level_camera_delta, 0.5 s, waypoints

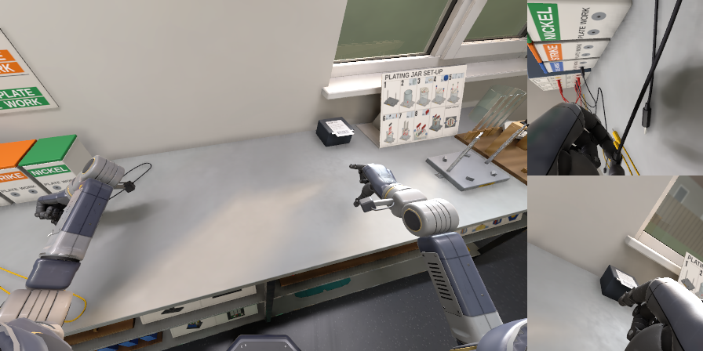R 276 473 422, -15 87 47, 0 -48 88, 72, tips 15 -12 123, 16 105 124, 6 44 74, -10 40 66, -21 39 60. L -563 516 291, -36 65 -67, 86 -4 -50, 1, tips 18 -35 106, 18 -58 108, 7 -44 66, -10 -42 58, -22 -41 53. Base. Head 0 46. Camera 581, 0 72 70, 100 0 0

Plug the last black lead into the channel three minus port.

R500500500500500500499t500500500i500500500m500500501r500500501l500500500 L492462488493554493499t500498499i500502499m500500500r500500501l501500501 B500500500 E500500
